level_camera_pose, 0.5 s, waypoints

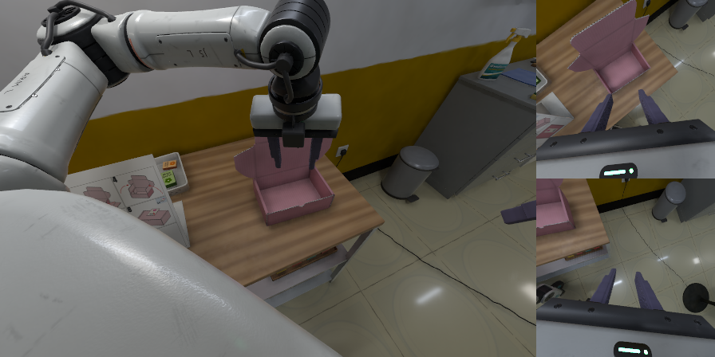R 452 308 184, 13 94 32, 99 -10 -10, 44. L 58 308 320, 12 95 28, 99 -8 -14, 60. Base. Head 32 49. Camera 1362, 0 75 66, 100 0 0
R613577296513594532599490490044 L514577330512595528599492486060 B500500500 E500500

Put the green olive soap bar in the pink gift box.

L478593346506598521600493506067
